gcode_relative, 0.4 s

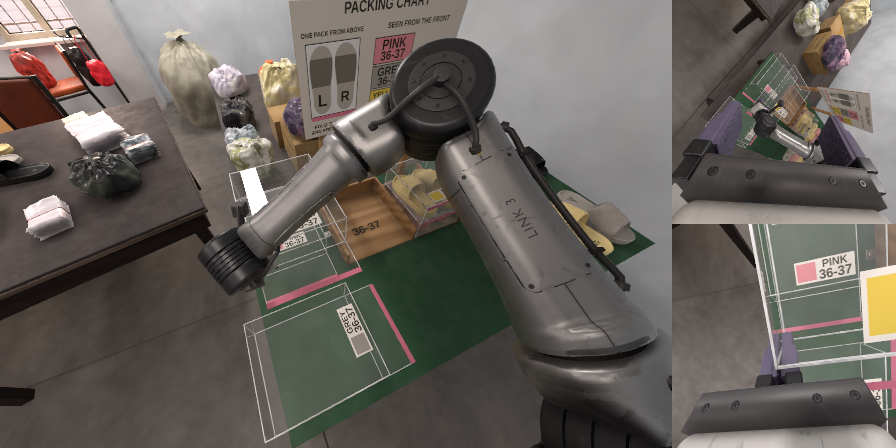R 521 -38 209, 46 -10 -88, -22 -98 0, 2. L 506 173 656, 56 -33 -76, 30 -77 56, 94. Base. Head -36 52. Camera 222 -40 660, 50 -36 -79, -59 -81 0

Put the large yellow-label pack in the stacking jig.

T1 G91 G1 X0.0 Y0.0 Z0.0 A0.0 B0.0 C0.0 S0.0
M100 (base) -16.2 -76.2 0.0
